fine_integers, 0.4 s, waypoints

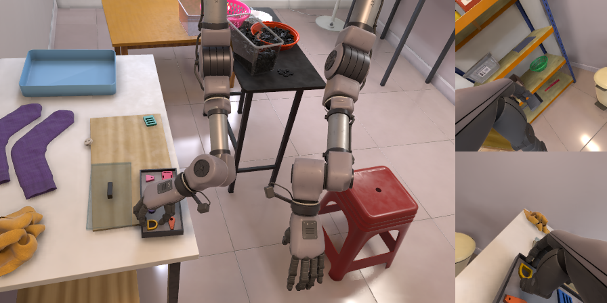R 459 -352 40, 1 -17 -98, 8 -98 17, 30, tips 15 24 125, 22 69 126, 5 69 125, -11 41 62, -27 39 56. L 622 -23 104, 0 0 -100, -100 0 0, 96, tips 15 12 123, 26 -105 124, 5 -106 125, -16 -106 122, -40 -102 103. Base. Camera 1082 -308 916, -71 14 -69, 8 99 12
45854,-35208,3991,29636,1226,111,3007,1491,2380,12470,2239,6858,12573,500,6915,12533,-1146,4088,6233,-2731,3856,5601,62213,-2292,10425,-22210,22210,-9,9600,1503,1196,12309,2592,-10541,12444,500,-10618,12530,-1612,-10633,12168,-3972,-10202,10319,0,0,0

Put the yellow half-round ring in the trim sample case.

44808,-35898,5543,29885,707,91,3773,1491,2036,12470,2240,7266,12572,500,7220,12534,-1146,4038,6483,-2731,3756,5801,62207,-2263,10397,-22210,22210,-7,9600,1500,1194,12310,2592,-10540,12445,500,-10616,12531,-1611,-10632,12168,-3972,-10201,10319,-9,-6,-2
